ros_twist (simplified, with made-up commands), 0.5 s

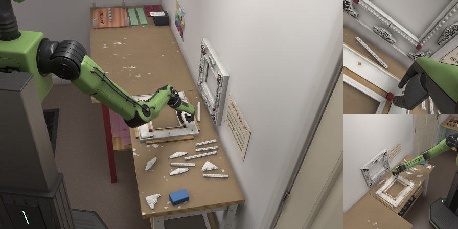R 439 -591 65, -1 -2 -100, 26 -96 2, 10, tips 15 29 124, 15 65 125, 7 44 72, -10 41 66. Base. Camera -839 -605 1171, 76 5 -64, 10 -99 3

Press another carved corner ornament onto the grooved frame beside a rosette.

twist: {linear: {x: -0.035, y: -0.016, z: 0.048}, angular: {x: -0.04, y: 0.02, z: -0.29}}
gripper: {position: 0.036}
thumb: {thumb_x: 0.000, thumb_y: -0.034, thumb_z: 0.000}
index: {index_x: 0.000, index_y: 0.036, index_z: 0.000}
middle: {middle_x: -0.002, middle_y: 0.000, middle_z: 0.002}
ring: {ring_x: 0.000, ring_y: 0.000, ring_z: 0.000}
cmd_vel: {linear: {x: 0.000, y: 0.000}, angular: {z: 0.000}}
